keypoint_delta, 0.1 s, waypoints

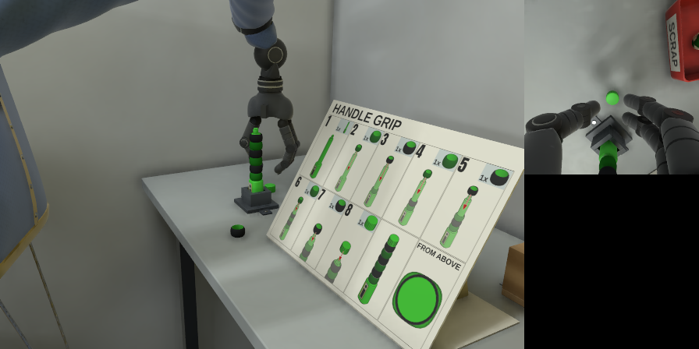R 18 357 1148, 0 100 0, 95 0 -32, 34, tips 0 -29 177, 15 27 179, -15 27 178. Camera 431, 0 32 95, 100 0 0

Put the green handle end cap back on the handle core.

R499510500506500498498500501t500502500i500498500m500498501
